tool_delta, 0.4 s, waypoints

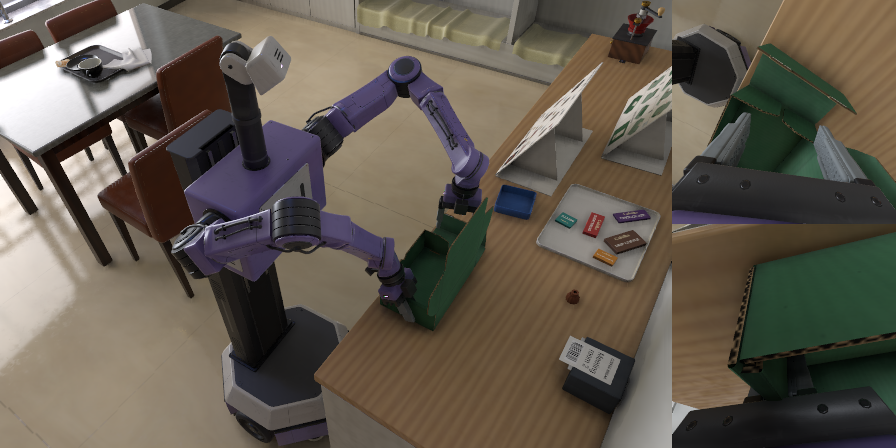R 133 1152 804, 37 89 -26, 58 0 81, 14. L 273 1051 1026, -7 100 -3, 97 7 -23, 80. Base. Camera 1174, -4 71 71, 100 6 0

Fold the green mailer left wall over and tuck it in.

R499499507501498500497 L531513493512488417508
